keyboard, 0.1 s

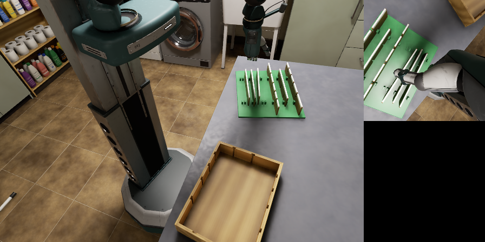R 221 490 765, 20 80 57, -27 60 -75, 0, tips 66 39 115, 21 55 125, 5 40 64. Base. Camera 671, -8 73 68, 99 11 0

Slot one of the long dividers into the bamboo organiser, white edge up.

B 18 0 1.1
